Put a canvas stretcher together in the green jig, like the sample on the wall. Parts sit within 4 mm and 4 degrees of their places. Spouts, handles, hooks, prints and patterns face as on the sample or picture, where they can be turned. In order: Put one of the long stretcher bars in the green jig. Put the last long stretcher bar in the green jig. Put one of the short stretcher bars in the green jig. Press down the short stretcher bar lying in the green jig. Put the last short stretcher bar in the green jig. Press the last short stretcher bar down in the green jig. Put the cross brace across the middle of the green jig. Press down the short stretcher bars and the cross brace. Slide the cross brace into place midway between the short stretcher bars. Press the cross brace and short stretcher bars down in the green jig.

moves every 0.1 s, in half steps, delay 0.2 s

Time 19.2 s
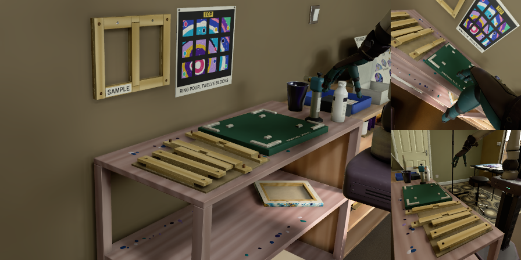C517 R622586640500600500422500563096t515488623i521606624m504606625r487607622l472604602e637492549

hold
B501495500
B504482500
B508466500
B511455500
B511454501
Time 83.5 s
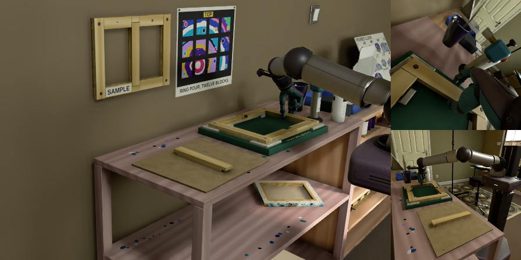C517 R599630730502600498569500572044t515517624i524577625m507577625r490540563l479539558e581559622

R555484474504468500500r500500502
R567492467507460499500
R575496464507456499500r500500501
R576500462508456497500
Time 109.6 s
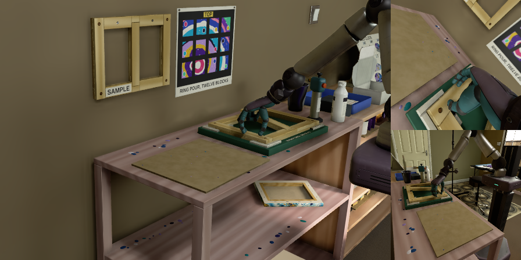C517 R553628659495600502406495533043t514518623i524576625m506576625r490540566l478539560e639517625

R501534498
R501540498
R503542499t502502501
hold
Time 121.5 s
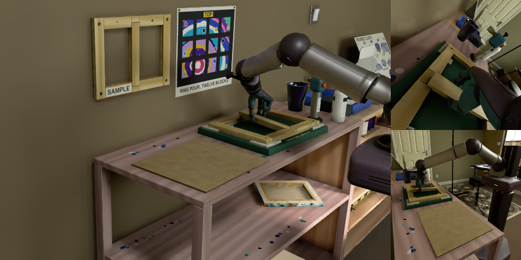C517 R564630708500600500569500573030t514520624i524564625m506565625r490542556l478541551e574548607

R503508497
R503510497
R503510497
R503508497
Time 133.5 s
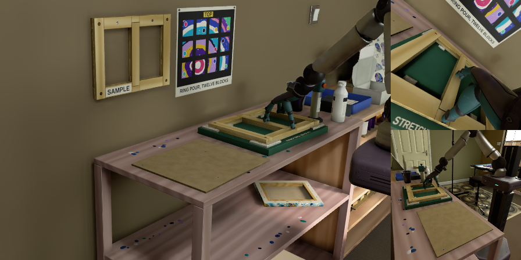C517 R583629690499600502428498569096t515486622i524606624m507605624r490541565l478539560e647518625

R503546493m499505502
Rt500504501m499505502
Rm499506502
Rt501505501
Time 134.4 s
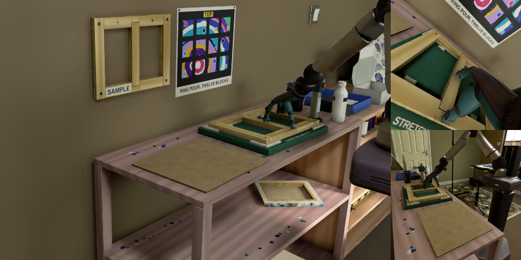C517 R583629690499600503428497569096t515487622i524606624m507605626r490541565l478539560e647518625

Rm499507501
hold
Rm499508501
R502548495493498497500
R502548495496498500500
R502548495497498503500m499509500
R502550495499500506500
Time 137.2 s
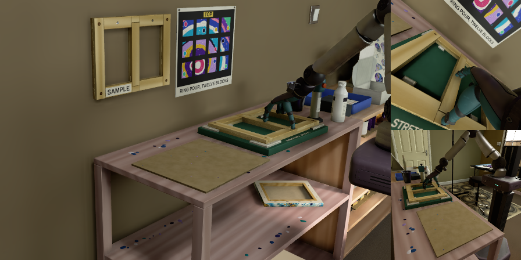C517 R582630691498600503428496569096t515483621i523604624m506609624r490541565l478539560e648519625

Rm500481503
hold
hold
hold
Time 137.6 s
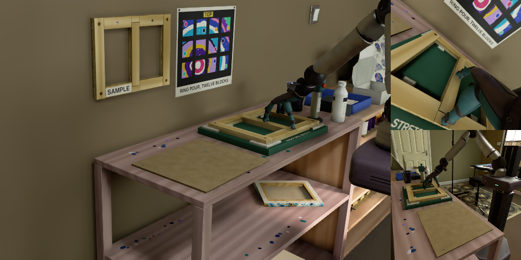C517 R582630691497600504428495569096t515483621i523606624m506605625r490541565l478539560e648519625

hold
Rm500486502
Rm500487503
Rt500510503
Rm500488503
hold
Rm500489502
R507534490m500490502
R507508490
R507484490t500522504i500486501m500486500
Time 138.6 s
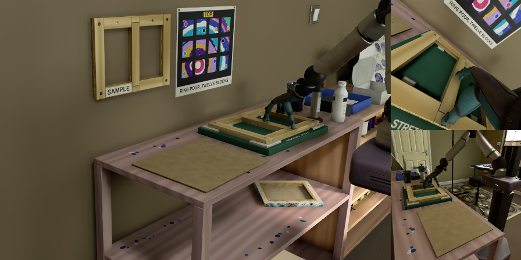C517 R582630691497600505428494569096t515482621i523606624m507604626r490541565l478539560e649519625

R505468494499498502500t501521503i500484501m500488499
R501460503t501518502i500487500m500491499
R501462518t500511500i500489500m500489500
R496474538502502501500t500512500i500488500m500488500
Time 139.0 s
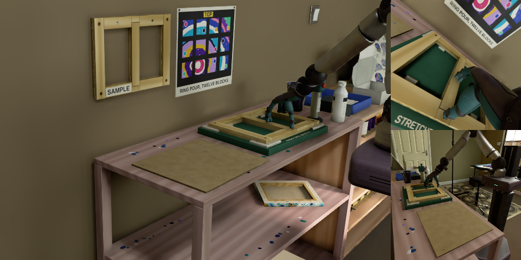C517 R583627690497600503428495569074t515502625i523591625m506592625r490541565l478539560e651516623

R495486559502508501500t500512500i500488500m500488500
R494496578500514500500t500504500i500495500m500495500
R494502592500520500500t500503500i500496500m500495500
R496504601500522500500i500499500m500498500
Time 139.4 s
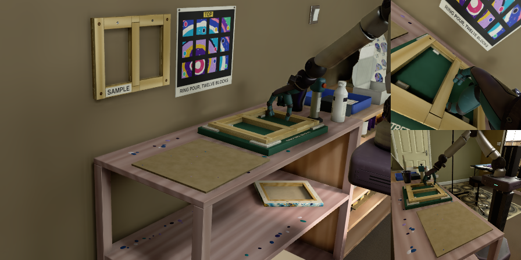C517 R583623695496600504429495570050t515514625i523579625m506581626r490541565l478539560e651517624

R497504606502524501500t501514498i500492499m500493498r500500499l501500498
R497504606502524501500t500504499i500497500m500497499r500499500l501500500
R497502606502524501500t500499500i500501500m500500501
R495502605502524501500m500503501r500500501l500500501
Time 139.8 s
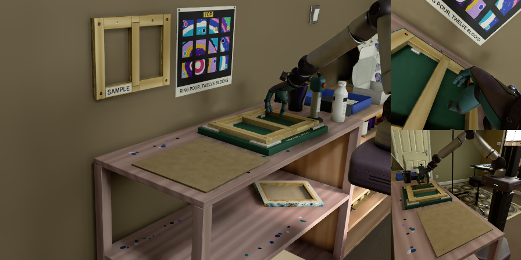C517 R582623714497600504439495579035t516523624i523573625m506574625r490541565l479539559e641525631

R495502601500522500500
R494502596501520498500
R495502590503520499500
R496502583503518499500
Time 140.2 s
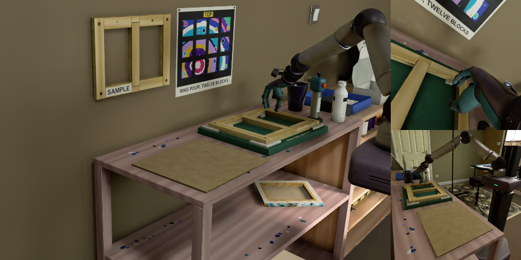C517 R581624731497600504449495586042t515519624i523575625m506576625r490540566l479539560e633535637

R497502575504514502500
R498506567504512502500
R499510561504510502500
R500520548504508502500
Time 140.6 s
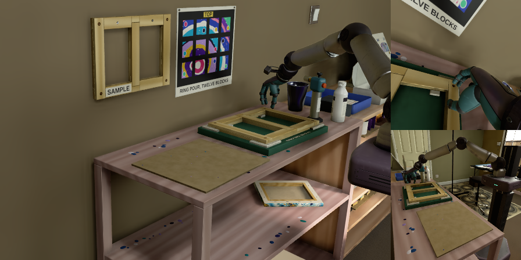C517 R580625744498600504457495590042t515519624i523576625m506576625r490540566l479539560e628543641

R500532529
R501540512
R502538501
R502540496
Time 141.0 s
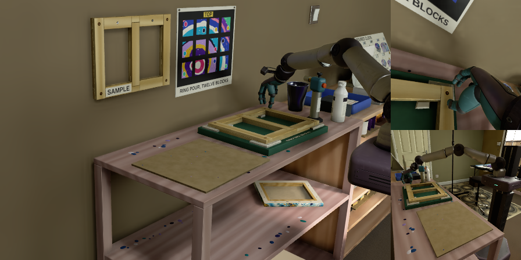C517 R580628754497600506462493592043t515518624i523576625m506576625r490540566l479539560e624557645

Rt499501500
hold
R501540498
Rt499501501
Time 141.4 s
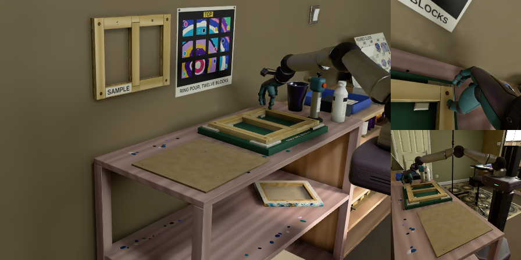C517 R580628754497600506462493592043t516518624i523576625m506576625r490540566l479539560e624558646

hold
R501540498
R501548498t498501501
R501554498
R499556497
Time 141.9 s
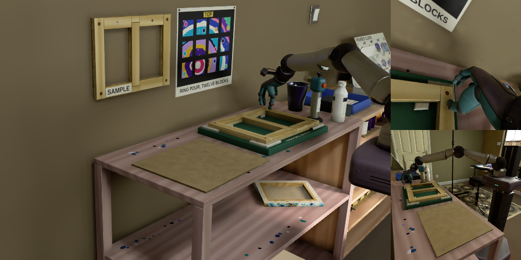C517 R580628754497600506462493592043t516518624i523576625m506576625r490540566l479539560e624559646

hold
R501558498t498502502
hold
hold
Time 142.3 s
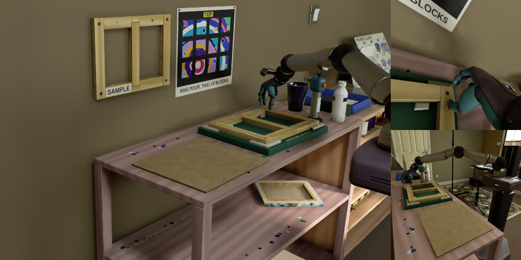C517 R580628753497600506462493592043t515518624i523576625m506576625r490540566l479539560e623560646

R500558500
R500560500t498500501
R500562500t498500500
R501564498t498500500
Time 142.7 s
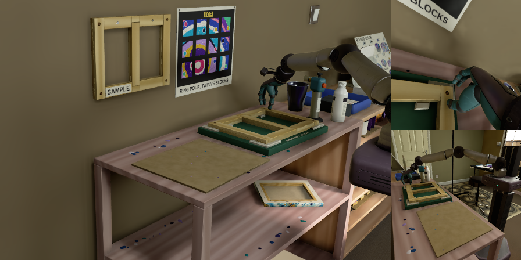C517 R580628753497600506462494592042t515519625i523576625m506576625r490540566l479539560e623560646

hold
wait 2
R500528500
R497498497t498499501
R481484483504496500500
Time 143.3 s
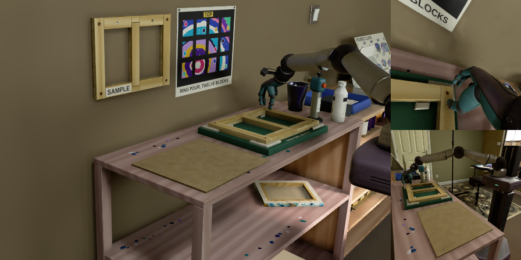C517 R580628753497600505462494592041t515519624i523576625m506576625r490540566l479539560e623560646

R464474464504492500500
R442474439504488500500t500498500
R429480423504484502500t501500499
R421492412502484501500t502500499
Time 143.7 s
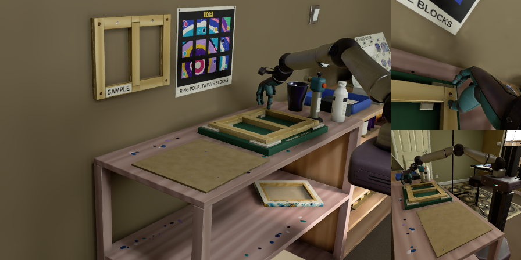C517 R576627751497600505460494591043t513518625i523576625m506576625r490540566l479539560e623555644

R419496411502482501500
R415498412500482500500
R418500413500482500500
R427504424500486500500
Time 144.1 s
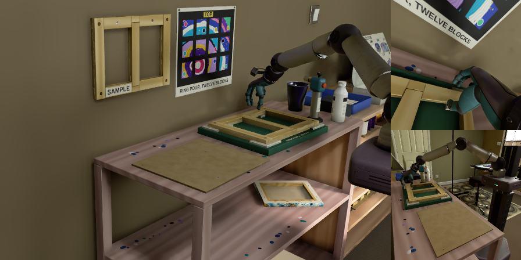C517 R562625735496600506450493586043t515518624i523576625m506576625r490540566l479539560e619541638

R442512439500488500500
R465528460
R483540479
R497544492
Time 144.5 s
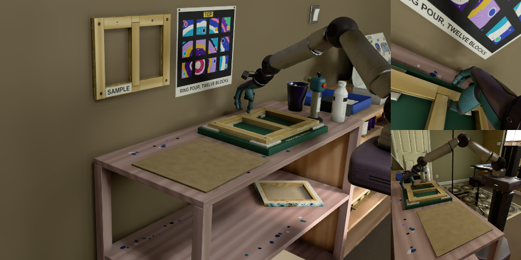C517 R551627725496600506444493583043t515518624i523576625m506576625r490540566l479539560e615537634

R502544496
R502546496
hold
hold
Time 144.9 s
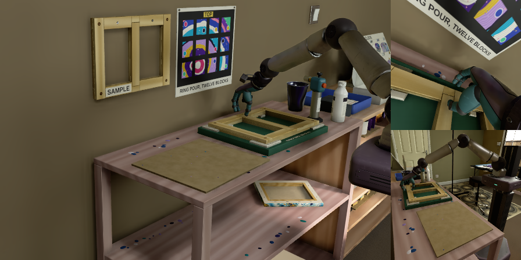C517 R550628724496600506444492582043t514518623i523576625m506576625r490540566l479539560e614539635

R503544499t502500502
hold
hold
R503552499t503500502
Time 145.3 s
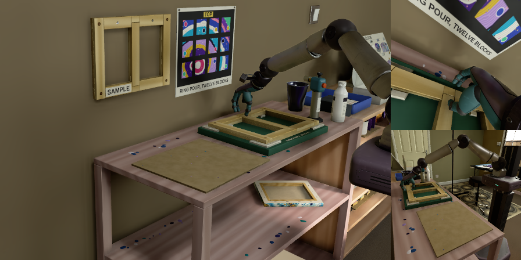C517 R550628724496600505444494582042t514518623i523576625m506576625r490540566l479539560e613539635

R503558497
R503560497
hold
hold
R502564496
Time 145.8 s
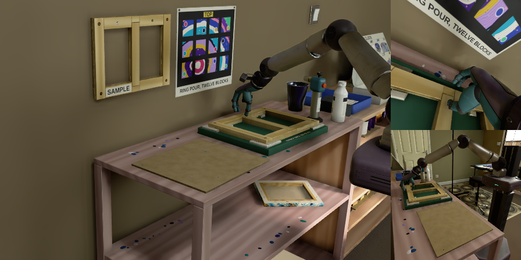C517 R550628724496600505444494582042t515518624i523576625m506576625r490540566l479539560e613540635

R502566496t503500502
R502568496
hold
Rt503500501
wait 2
R502532495
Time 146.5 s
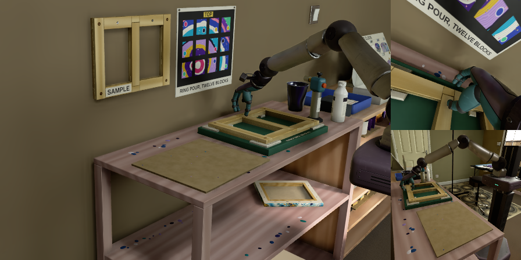C517 R550628724497600505444494582043t515518625i523576625m506576625r490540566l479539560e613540635

R506500492e518478495
R523484477e531454485
R543476458505498504500t504498500e544434476
R569474434e555418465
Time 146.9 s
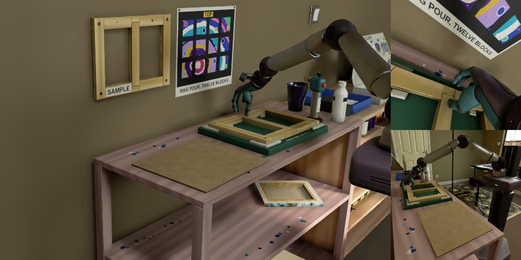C517 R551628723497600504443495582040t516520625i523576625m506576625r490540566l479539560e615538635

R588480417t499499499
R599492406502498501500t497500499
R601500403500496500500
R600502402
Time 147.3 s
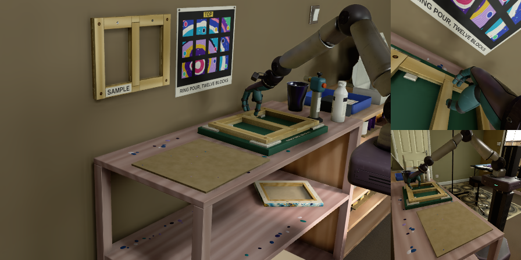C517 R563625712496600506443492582042t517518625i523576625m506576625r490540566l479539560e625524628

R597502405498496499500
R586508416
R568514432
R541528457
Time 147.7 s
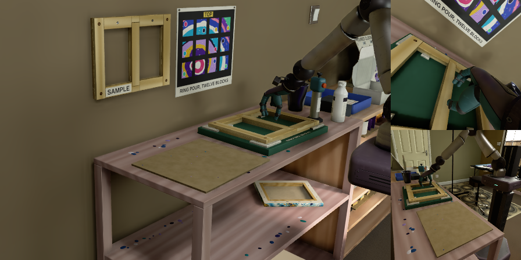C517 R579625696496600506441492581042t515518624i523576625m506576625r490540566l479539560e637514621

R521536479
R508540492
R504536495
R503538497
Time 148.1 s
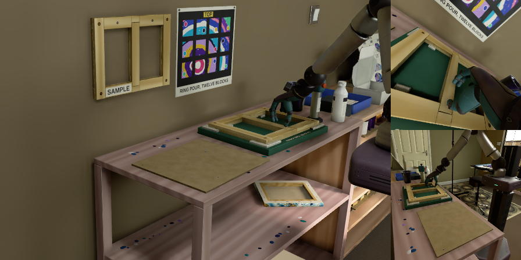C517 R584628691496600506441493580042t516519624i523576625m506576625r490540566l479539560e640513621

hold
R501536498t499498502
Rt498497502
hold
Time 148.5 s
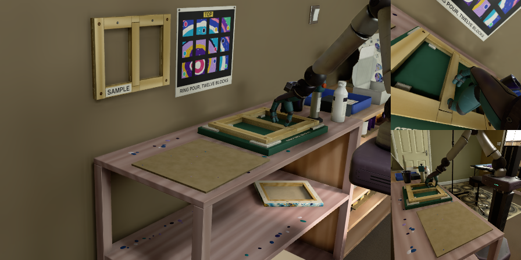C517 R584629691496600505441494581041t516520623i523576625m506576625r490540566l479539560e640514621

Rt498496502
R501540498
R501544498t498495503
R501548498
Rt498495502
R503550497t498494501
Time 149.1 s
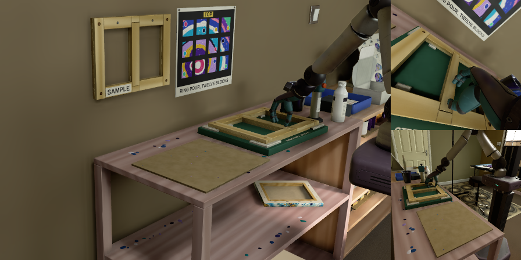C517 R584628691496600505441494581041t515520624i523576625m506576625r490540566l479539560e640514621

hold
hold
hold
R504522495t499494501
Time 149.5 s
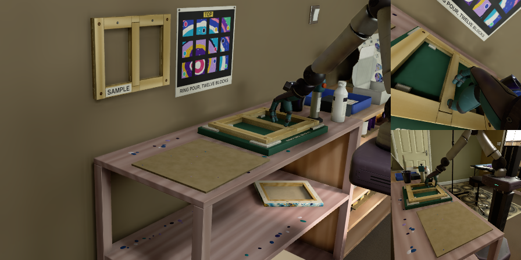C517 R584628691497600504441495581042t515519624i523576625m506576625r490540566l479539560e640514621

R507496499
R521484516505502502500
R539476535505504502500t498492501
R560476557505510502500t499497500
R573484572504512502500t501503499
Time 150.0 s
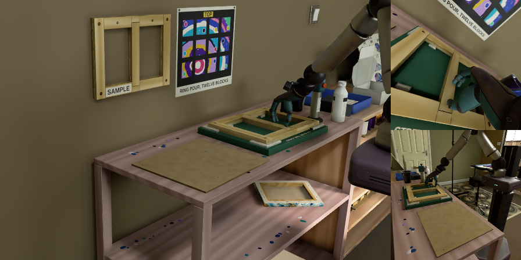C517 R586628692497600504441495581046t514515625i523576625m506576625r490540566l479539560e643513620

R580494580502514501500t501505499
R583498583500514500500
R585498584500514500500
R584500581500514500500
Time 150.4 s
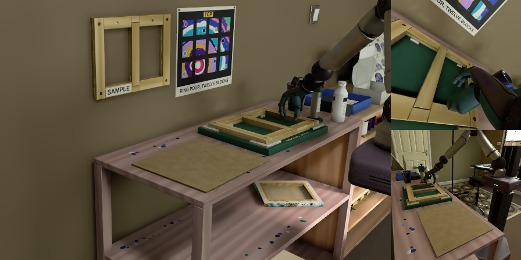C517 R595625703496600506446493584044t515516625i523576625m506576625r490540566l479539560e649516623

R573504572502512501500
R558512557502510501500
R537524534
R519534515
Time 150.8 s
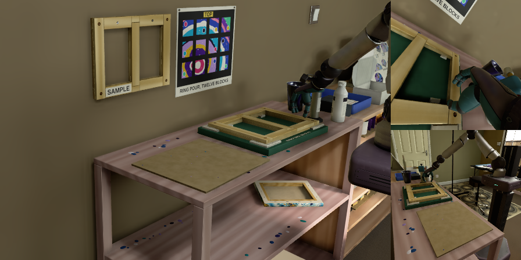C517 R609625716497600506453493588043t515518624i523576625m506576625r490540566l479539560e656522627

R507534503500502500500
R501532498
R500534496
hold
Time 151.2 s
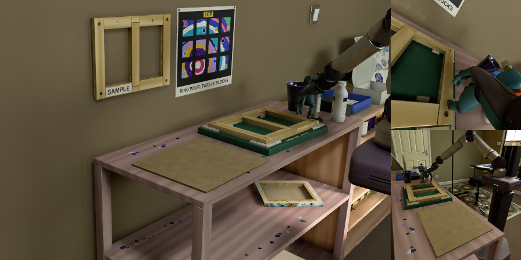C517 R613628721497600506455493589043t516517624i523576625m506576625r490540566l479539560e658526630

R500534496
Rt499501501
hold
hold
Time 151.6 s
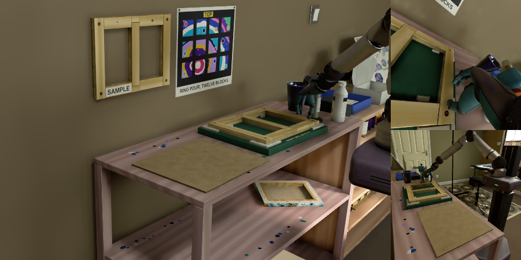C517 R614628721497600505456494589043t516518624i523576625m506576625r490540566l479539560e657526631

R499540497t498501501
R499544497
R499546497
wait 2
R500520496t498502502
R495496496504498502500
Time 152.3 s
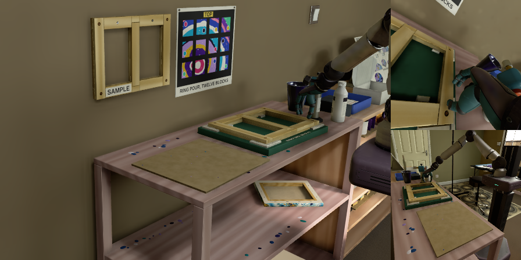C517 R614628721497600505456495590043t516518624i523576625m506576625r490540566l479539560e657526631

R470482489505494502500
R441474480505488502500
R403474468505482502500t500500499
R383482459504478502500t501499499
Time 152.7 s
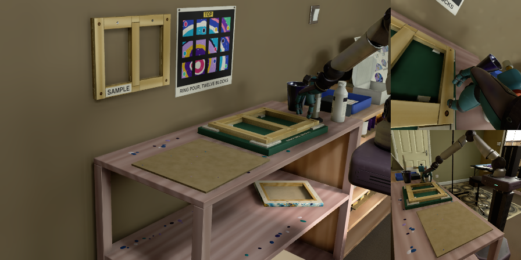C517 R611628721497600505454495589041t514519626i523576625m506576625r490540566l479539560e656525630

R369492455502476501500
R365496455500474500500
R363498454500474500500
R363498454500474500500
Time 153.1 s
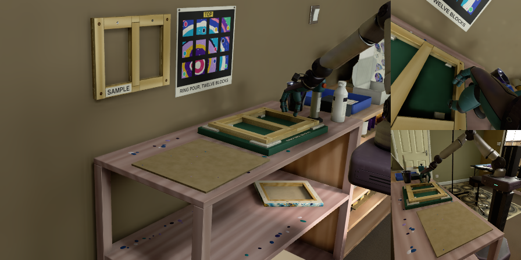C517 R595625716496600506445493583042t514519625i523576625m506576625r490540566l479539560e651523629

R364498452500474500500
R363498454502474501500
R363498454500474500500
R363500454500474500500
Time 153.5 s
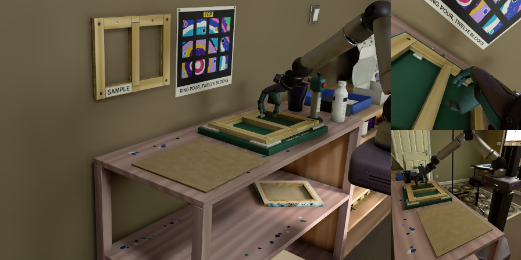C517 R572625709495600505433493574042t515518625i523576625m506576625r490540566l479539560e640524631

R363498454500474500500
R365498455502474501500
R365498455502474501500
R368500457500474500500e435546513
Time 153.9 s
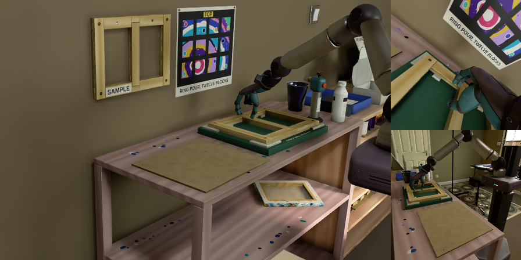C517 R547625700495600504422494562042t515518625i523576625m506576625r490540566l479539560e626529632

R384504461499478502500e441548513
R407512467499482502500e451546511
R444526479e465540511
R473538488
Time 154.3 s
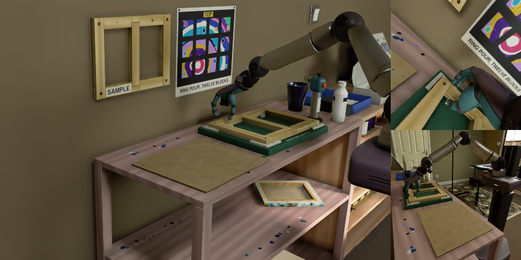C517 R525625694494600503414494551042t515518625i523576625m506576625r490540566l479539560e616536634

R493540497
R501538498
Rt501501500
hold
